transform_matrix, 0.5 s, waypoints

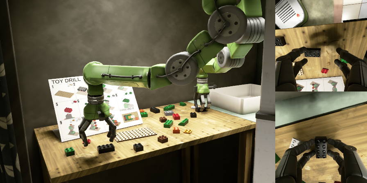R 367 -458 21, 0 0 -100, -80 60 0, 32, tips 18 -24 147, 18 24 147, -18 24 147, -18 -24 147. L 450 299 68, 11 -7 -99, 52 85 0, 80, tips 18 48 147, 18 -47 146, -18 -47 146, -18 48 146. Base. Camera -233 901 427, 61 -77 -20, -79 -62 -4
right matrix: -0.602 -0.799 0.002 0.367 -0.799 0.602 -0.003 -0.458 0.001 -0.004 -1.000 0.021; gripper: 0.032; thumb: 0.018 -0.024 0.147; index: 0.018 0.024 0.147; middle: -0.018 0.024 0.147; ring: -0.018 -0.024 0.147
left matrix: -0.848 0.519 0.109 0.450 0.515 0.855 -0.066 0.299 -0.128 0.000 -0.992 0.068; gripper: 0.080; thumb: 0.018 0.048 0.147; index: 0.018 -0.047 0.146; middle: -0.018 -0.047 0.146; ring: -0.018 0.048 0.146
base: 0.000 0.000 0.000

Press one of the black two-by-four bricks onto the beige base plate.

right matrix: -0.602 -0.799 0.002 0.367 -0.799 0.602 -0.004 -0.457 0.002 -0.004 -1.000 0.027; gripper: 0.011; thumb: 0.018 0.002 0.135; index: 0.018 -0.012 0.130; middle: -0.018 -0.012 0.129; ring: -0.018 0.012 0.130
left index: 0.018 -0.048 0.146; middle: -0.018 -0.048 0.146
